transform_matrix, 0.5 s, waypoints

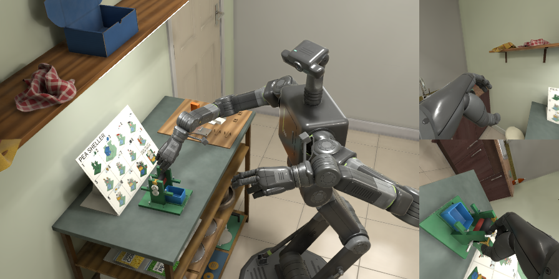R 552 -135 141, 42 -20 -89, 45 90 1, 13, tips 15 27 124, 15 66 126, 7 44 68, -10 41 61, -21 40 55. L 334 421 508, 61 -45 -65, -80 -35 -50, 61, tips 15 -8 124, 24 -85 125, 6 -85 125, -10 -40 66, -21 -39 59. Base. Camera 557 1368 1382, -11 -80 -59, -99 16 -3
right matrix: -0.791 0.445 0.419 0.552 0.397 0.895 -0.202 -0.135 -0.465 0.007 -0.885 0.141; gripper: 0.013; thumb: 0.015 0.027 0.124; index: 0.015 0.066 0.126; middle: 0.007 0.044 0.068; ring: -0.010 0.041 0.061; little: -0.021 0.040 0.055
left matrix: 0.002 -0.796 0.606 0.334 -0.822 -0.347 -0.452 0.421 0.570 -0.496 -0.655 0.508; gripper: 0.061; thumb: 0.015 -0.008 0.124; index: 0.024 -0.085 0.125; middle: 0.006 -0.085 0.125; ring: -0.010 -0.040 0.066; little: -0.021 -0.039 0.059
base: 0.000 0.000 0.000

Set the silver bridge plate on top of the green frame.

right matrix: -0.809 0.413 0.419 0.538 0.367 0.911 -0.189 -0.148 -0.459 0.001 -0.888 0.185; gripper: 0.015; thumb: 0.015 0.026 0.124; index: 0.015 0.068 0.126; middle: 0.007 0.045 0.071; ring: -0.010 0.040 0.064; little: -0.021 0.040 0.057
left matrix: 0.003 -0.796 0.605 0.334 -0.822 -0.347 -0.452 0.421 0.570 -0.496 -0.656 0.508; gripper: 0.062; little: -0.021 -0.039 0.060
